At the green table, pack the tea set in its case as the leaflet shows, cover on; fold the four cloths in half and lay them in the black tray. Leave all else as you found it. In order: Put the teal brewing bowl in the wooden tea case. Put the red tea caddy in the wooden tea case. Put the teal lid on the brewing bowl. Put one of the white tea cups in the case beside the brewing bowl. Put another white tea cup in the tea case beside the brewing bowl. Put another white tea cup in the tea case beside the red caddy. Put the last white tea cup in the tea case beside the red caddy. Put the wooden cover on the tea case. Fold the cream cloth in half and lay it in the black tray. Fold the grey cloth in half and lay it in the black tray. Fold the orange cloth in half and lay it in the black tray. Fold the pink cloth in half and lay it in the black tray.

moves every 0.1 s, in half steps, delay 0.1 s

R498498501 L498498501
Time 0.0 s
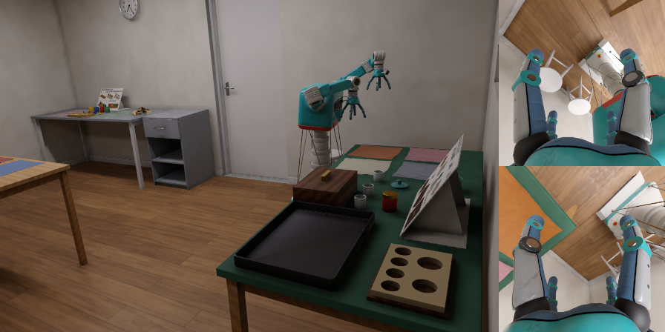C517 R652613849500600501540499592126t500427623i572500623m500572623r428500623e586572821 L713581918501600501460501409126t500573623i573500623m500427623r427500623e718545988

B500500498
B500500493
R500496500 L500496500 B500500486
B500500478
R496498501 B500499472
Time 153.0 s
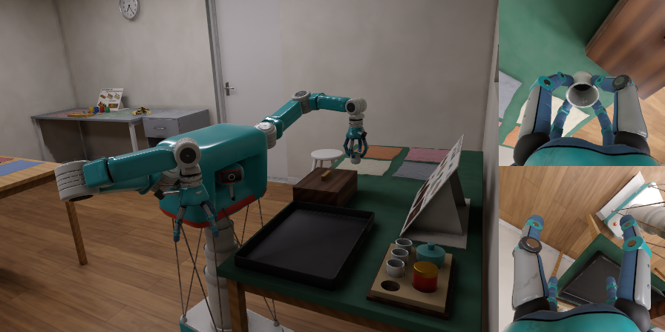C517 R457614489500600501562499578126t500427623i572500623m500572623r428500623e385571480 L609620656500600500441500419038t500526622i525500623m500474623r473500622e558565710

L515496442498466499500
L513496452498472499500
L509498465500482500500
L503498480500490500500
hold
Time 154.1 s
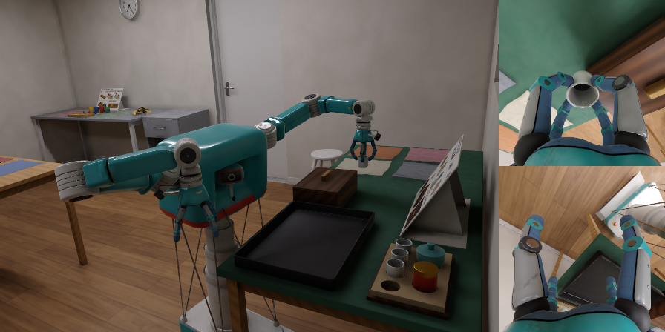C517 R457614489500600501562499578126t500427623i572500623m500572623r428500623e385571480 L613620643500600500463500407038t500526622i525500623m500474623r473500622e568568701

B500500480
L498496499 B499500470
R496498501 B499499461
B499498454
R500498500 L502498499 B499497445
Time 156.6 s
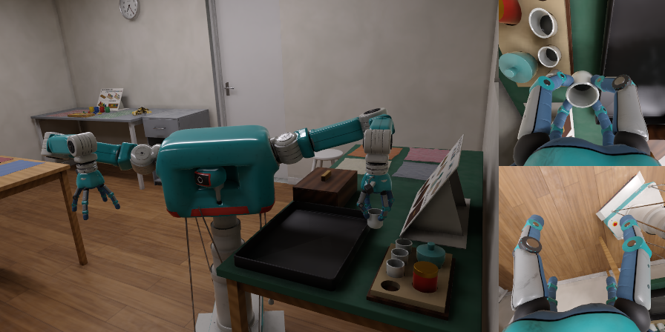C517 R366614538501600501600499497126t500427623i572500623m500572623r428500623e317570590 L583620504500600500403500475038t500526622i525500623m500474623r473500622e604568574

hold
hold
R502498501
hold
Li481499492m500519492r519499492
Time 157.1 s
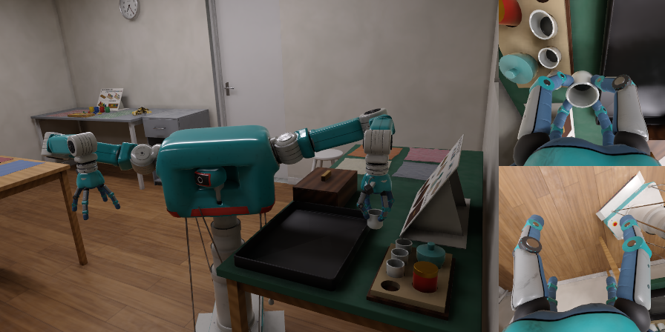C517 R366614538501600501600499497126t500427623i572500623m500572623r428500623e317571590 L583620503500600500403500475038t500526622i525500623m500474623r473500622e604568574

hold
hold
L492500482500496500500 B500500500
L483504461500492500500
L477512438500486500500
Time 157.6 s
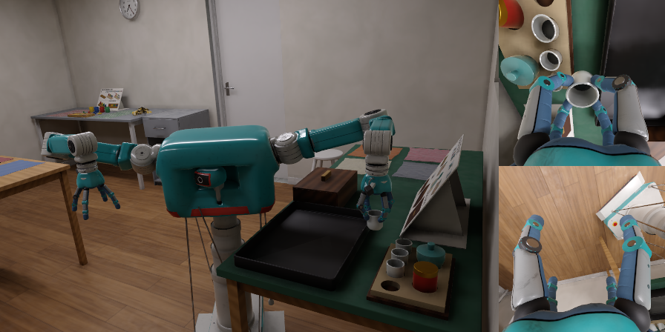C517 R367614537501600501600499497126t500427623i572500623m500572623r428500623e317571589 L582621500500600500404500472038t500526622i525500623m500474623r473500622e603569572

L472514427500482500500
L471514422500482500500
L476520417500482500500
L485522415498482499500
L499520417498486499500
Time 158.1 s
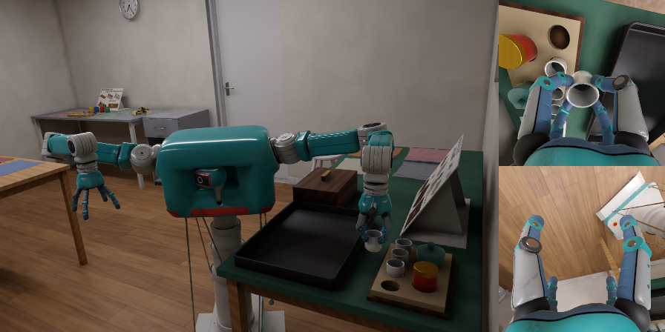C517 R366614538501600501600499497126t500427623i572500623m500572623r428500623e317571590 L574626479499600501410500457038t500526622i525500623m500474623r473500622e596575551

L518522422498488499500
L530528433498490499500
L529534458
L522534481
L512520495
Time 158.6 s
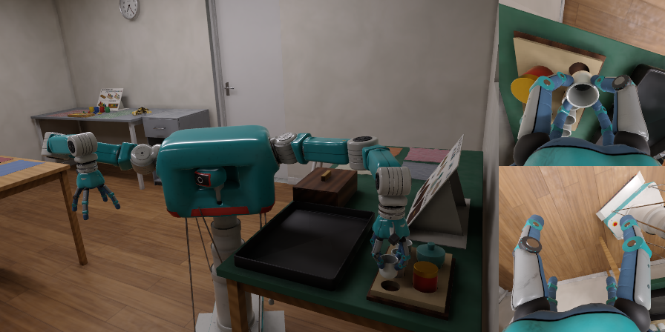C517 R366614538501600501600499497126t500427623i572500623m500572623r428500623e317571590 L579635462500600500413500450038t500526622i525500623m500474623r473500622e583582535

hold
hold
hold
hold
hold
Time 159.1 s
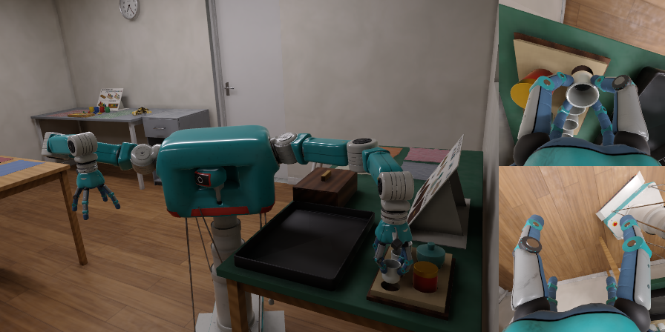C517 R366614538501600501600499497126t500427623i572500623m500572623r428500623e317571590 L580637461500600500413500450038t500526622i525500623m500474623r473500622e583583535

hold
L499496504
hold
hold
hold
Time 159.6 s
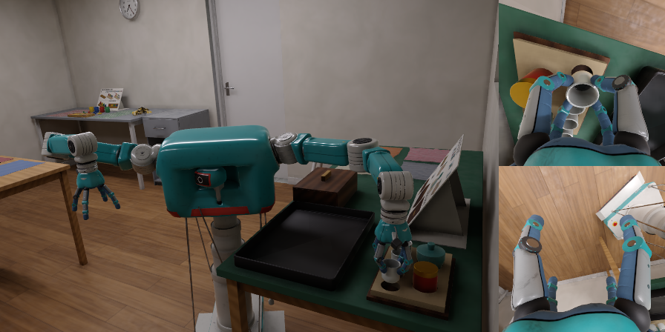C517 R366614538501600501600499497126t500427623i572500623m500572623r428500623e317571590 L580637462500600500413500450038t500526622i525500623m500474623r473500622e583583535

L502502501
L502506501
L499512502
L499514502i481499493r519499492
L500516500i481499493r519499492
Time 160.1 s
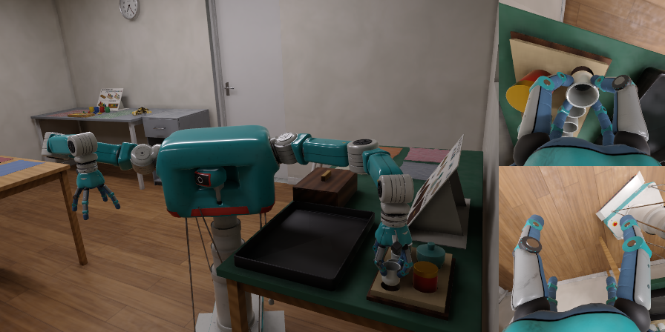C517 R366614538501600501600499497126t500427623i572500623m500572623r428500623e317571590 L580640462500600500413500450038t500526622i525500623m500474623r473500622e583585535

L500514500i481499493r519499492
L501512502i481499492r519499492
L501508502
hold
Li481499492m500519493r519499492
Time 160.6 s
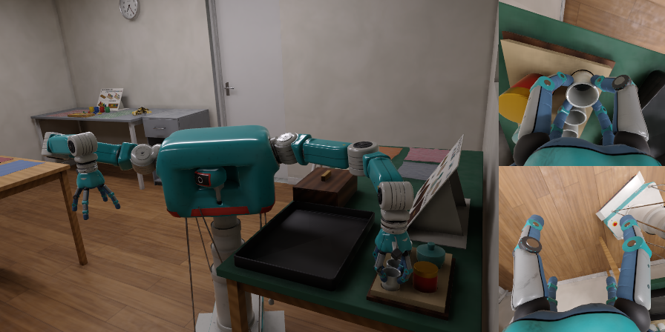C517 R366614538501600501600499497126t500427623i572500623m500572623r428500623e317571590 L580643462500600500413500450038t500526622i525500623m500474623r473500622e583586535

Li481499492r519499492
Li481499492r519499492
Li481499492r519499492
L499502502i481499492r519499492
L499506502i481499492r519499492
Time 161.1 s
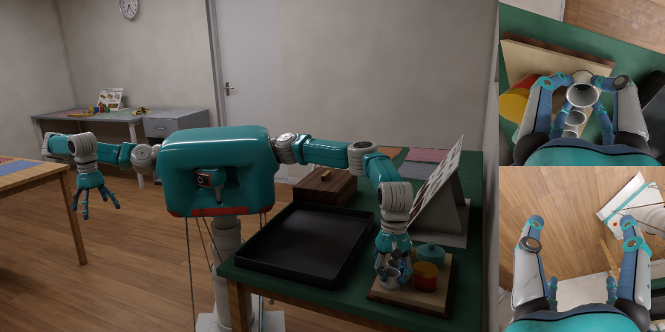C517 R366614538501600501600499497126t500427623i572500623m500572623r428500623e317571590 L580644462500600500413500450038t500526622i525500623m500474623r473500622e583587535

L500508500i481499492r519499492
L500508500i481499492r519499492
Li481499492r519499492
Li481499492r519499492
Li481499492r519499492
